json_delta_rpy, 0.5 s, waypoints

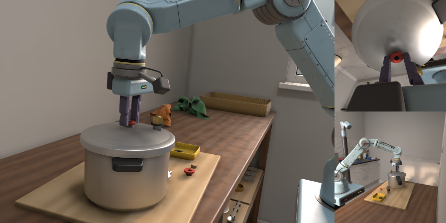R 541 335 182, 1 0 -100, -8 -100 0, 26. Camera 220 852 335, 40 -89 -21, -90 -42 8

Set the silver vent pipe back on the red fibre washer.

{"arm": {"position": {"x": 0.1, "y": 0.0, "z": -1.0}, "rotation": {"roll": 0.1, "pitch": 0.5, "yaw": 0.0}, "grip": 0.53}}
